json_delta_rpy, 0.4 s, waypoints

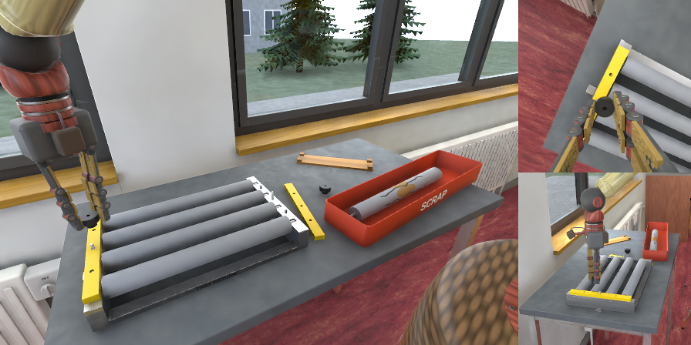R 651 326 974, 1 0 -100, 24 -97 0, 27. Camera 141 354 1254, 68 -57 -46, -66 -75 -3

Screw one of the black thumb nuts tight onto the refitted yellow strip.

{"arm": {"position": {"x": -14.6, "y": 11.6, "z": -18.2}, "rotation": {"roll": 0.2, "pitch": 0.2, "yaw": 2.6}, "grip": 0.15}}
